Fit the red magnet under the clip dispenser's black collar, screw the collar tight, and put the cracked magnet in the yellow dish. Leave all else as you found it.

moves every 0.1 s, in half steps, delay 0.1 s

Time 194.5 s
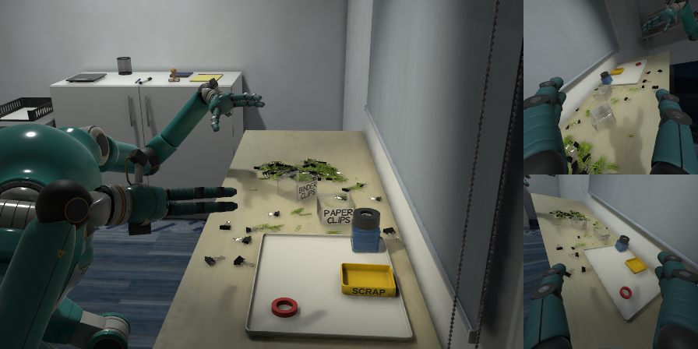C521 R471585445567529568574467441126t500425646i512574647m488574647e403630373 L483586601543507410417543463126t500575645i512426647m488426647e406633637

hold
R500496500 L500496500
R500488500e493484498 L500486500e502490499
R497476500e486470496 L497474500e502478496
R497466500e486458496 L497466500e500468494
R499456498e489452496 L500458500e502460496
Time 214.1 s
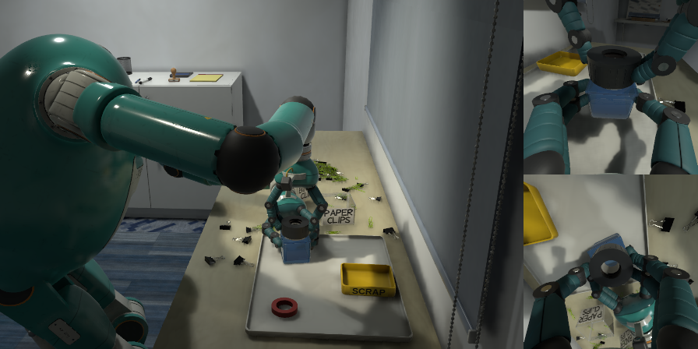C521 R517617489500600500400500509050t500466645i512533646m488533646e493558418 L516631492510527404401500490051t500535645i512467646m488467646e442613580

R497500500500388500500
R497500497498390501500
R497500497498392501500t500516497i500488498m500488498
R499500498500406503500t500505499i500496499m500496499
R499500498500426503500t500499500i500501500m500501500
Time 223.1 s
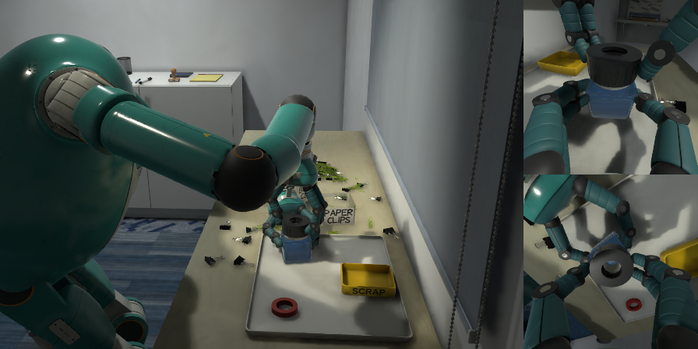C521 R516617489500600500587500450054t500464646i512536646m488535646e492566419 L517631492510527404401500490051t500535645i512467646m488467646e442613580

R500500500500500500500t500515497i500488498m500489498
R500500500500494500500t500527492i500477495m500479495
R500500500500468500500t500530489i500475493m500475493
R500500500500438500500t500527491i500477495m500478495
R500500500500412500500t500525492e502484496
R498498501501396502500t500523493i500479495m500480495
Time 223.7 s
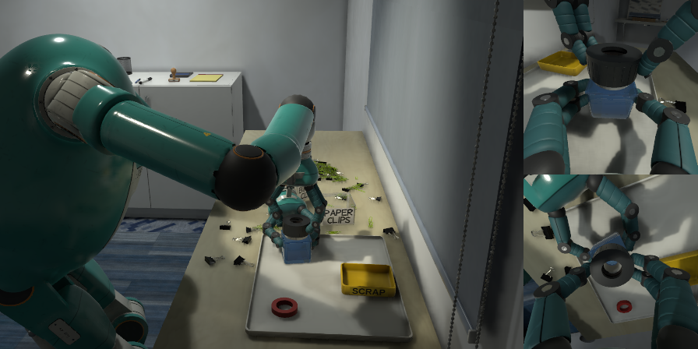C521 R516617489500600500596500472050t500467645i512534646m488533646e492565419 L517631492510527404401500489051t500535645i512467646m488467646e442613580

R498498501501390502500t500521494i500480496m500481496
R500500500501388502500t500520494i500481496m500482496
R498500501501388502500t500520495
R498500501501390502500t500519495i500482497m500483497
R498500501501388502500
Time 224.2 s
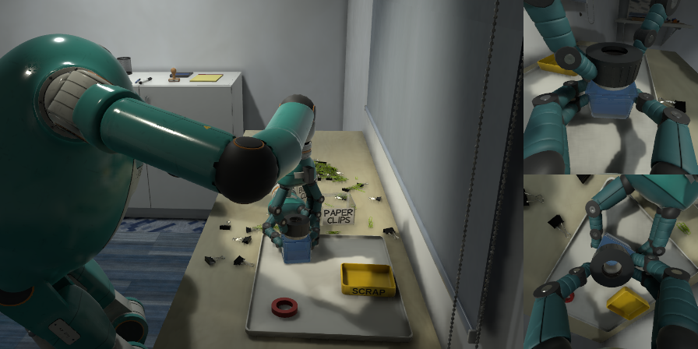C521 R517617489500600500575500567050t500467645i512534646m488533646e492562418 L517631493510527404401500490051t500535645i512467646m488467646e442613580

R497500500500388500500
R496500501500388500500
R496500501500390503500
R496500501500388503500e503488500
R497500500498388501500i500484497m500485497
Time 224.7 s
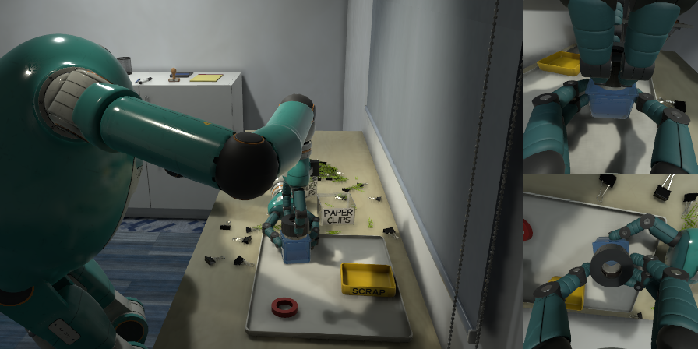C521 R517616489500600500480500598050t500466645i512534647m488533646e492560418 L516631492510527404401500490051t500535645i512467646m488467646e442613580

R497500500500388500500t500519495i500485497
R497500500501388502500m500486497
R497500500500388503500
R497500500498390501500
R497500500500390500500
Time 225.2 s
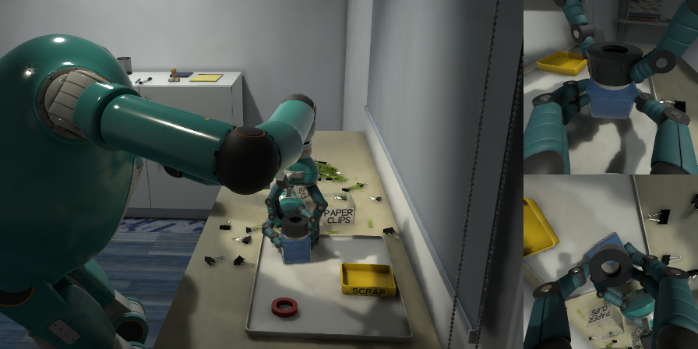C521 R517616489500600500405500532051t500466645i512533647m488533646e493558418 L516631492510527404401500490051t500535645i512467646m488467646e442613580

R497500497500390500500
R497498497500388500500e501488502
R499498498501390502500
R499498498500404503500
R499496498500422500500
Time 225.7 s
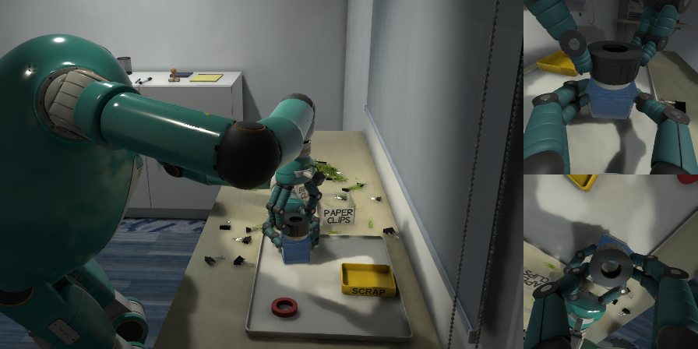C521 R516616489500600501425500434051t500466645i512533647m488533646e493556418 L517631492510527404401500490051t500535645i512467646m488467646e442613580

R500496500500454500500
hold
R500500500
hold
R500498500
R500482500
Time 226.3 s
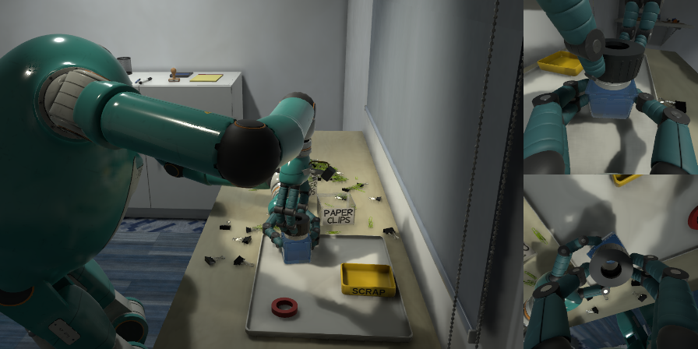C521 R516615489500600500454500411051t500466645i512533647m488533646e493556418 L517631492510527404401500490051t500535645i512467646m488467646e442613580

R504466499500502500500
R520462502500510500500
R541472505500516500500
R566498507500522500500
R585526507499524498500
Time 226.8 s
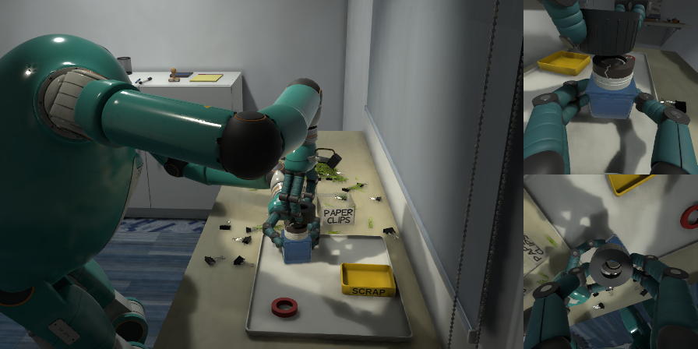C521 R521608489500600500448500415051t500466645i512534647m488533646e494553420 L517631493510527404401500489051t500535645i512467646m488467646e442613580

R582550507499522498500
R569562507500520500500
R549566506500516500500e510526531
R534564503499512498500
R520554502500508497500
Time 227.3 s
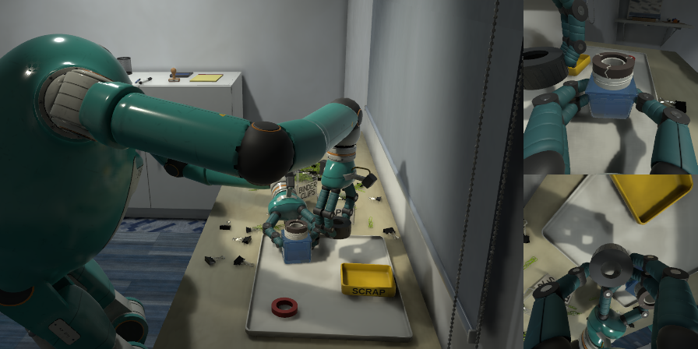C521 R540621492499600500432499426050t500466645i512534647m488533646e499560430 L517631493510527404401500489051t500535645i512467646m488467646e442613580

R508546501500506497500
R506532500
R500522500t500515497i500488498m500489498
R500510500t500505499i500496499m500496499
R500504500t500499500i500501500m500501500
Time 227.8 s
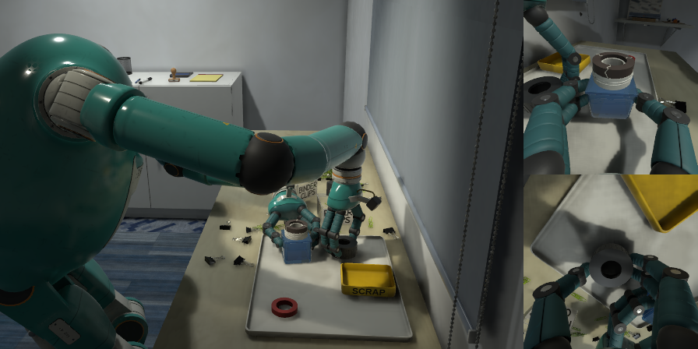C521 R543632492500600500429500430051t500466645i512534647m488533646e499565432 L517631493510527404401500489051t500535645i512467646m488467646e442613580

Rt500498500i500502500m500502500
Rt500497500i500503500m500503500
Rt500496500i500504500m500504500
Rt500494500i500505500m500506500
Rt500496500
hold
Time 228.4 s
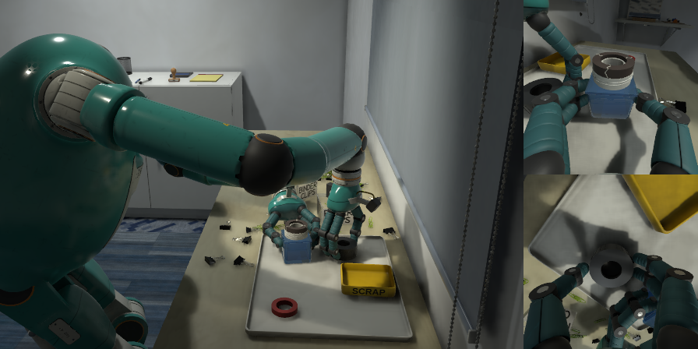C521 R543632492500600500429500430063t500459645i512540647m488539646e499565433 L517631492510527404401500489051t500535645i512467646m488467646e442613579

R500486500
R500464500t500501500i500499500m500499500
R494434500t500502500i500498500m500498500
R480410498t500506500i500495500m500495500
R455408496t500502500i500499500m500499500
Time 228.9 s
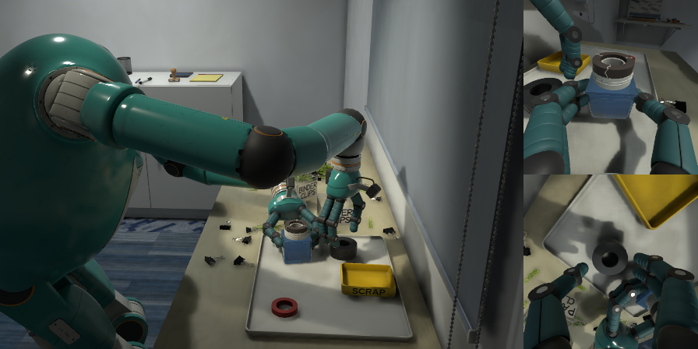C521 R542622492501600500429500430063t500460645i512540647m488540646e499562431 L517631492510527404401500489051t500535645i512467646m488467646e442613580

R425422492t500506500i500495500m500495500
R409454491t500500501i500499500m500499500
R407486492t500499500e478482458
R424516493
R452536496
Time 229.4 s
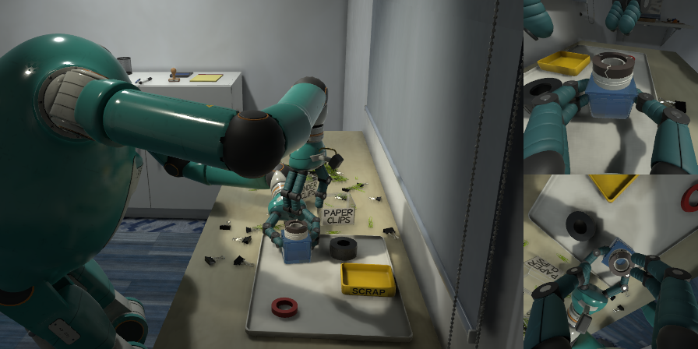C521 R521609489501600500429501430057t500462646i512536647m488536646e495553421 L517631492510527404401500489051t500535645i512467646m488467646e442613579

R477542498
R493534498t500501500i500499500m500499500
R498520501t500509500i500491500m500491500
R500508500t500512500i500488500m500488500
R500502500t500512500i500489500m500489500
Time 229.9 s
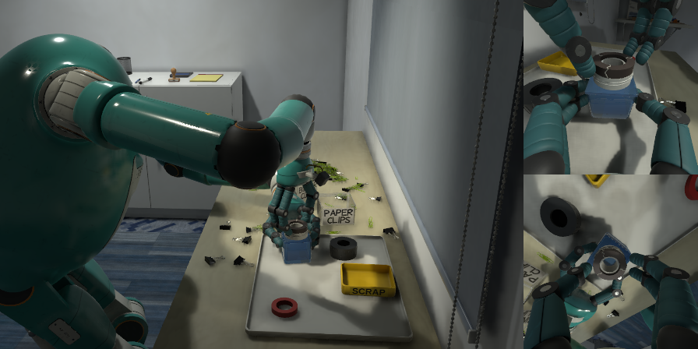C521 R516617489500600500429500430049t500466645i512532647m488532647e493556418 L517631492510527404401500489051t500535645i512467646m488467646e442613580

Rt500503499i500498499m500498499
Rt500506498i500495498m500498499
Rt500510497i500492498m500495499
Ri500492498m500494499
R500490500t500511497i500490498m500493498
R500474500
R509470482
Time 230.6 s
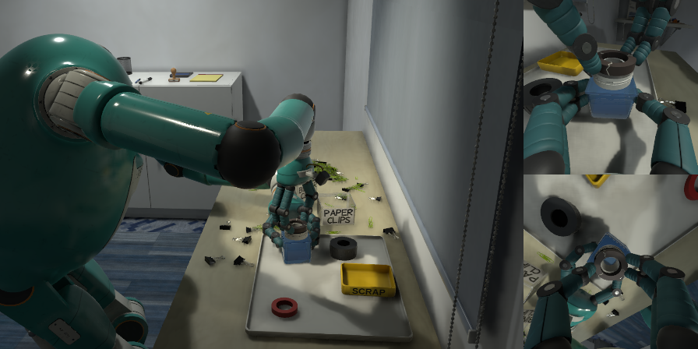C521 R516615489500600500429500430040t500471645i512528646m488526646e493556418 L517631492510527404401500489051t500535645i512467646m488467646e442613580

R521480456
R530506436501500502500
R533536428
R528558440
R519568460
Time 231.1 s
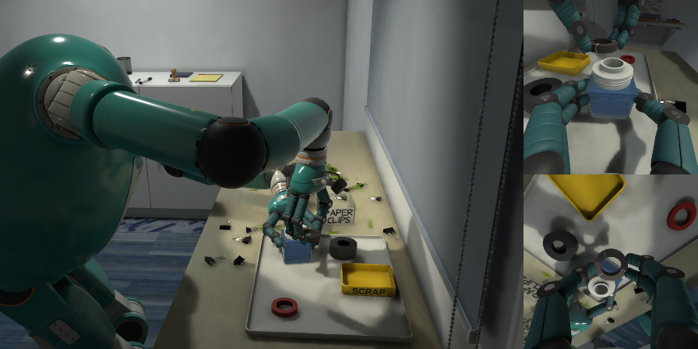C521 R523617475500600500429500430040t500471645i512528646m488526646e488553411 L517631492510527404401500489051t500535645i512467646m488467646e442613580

R509566479
R502556490
R500542497
R500530500i500491498m500494499
R500518500t500505499i500496499m500497500
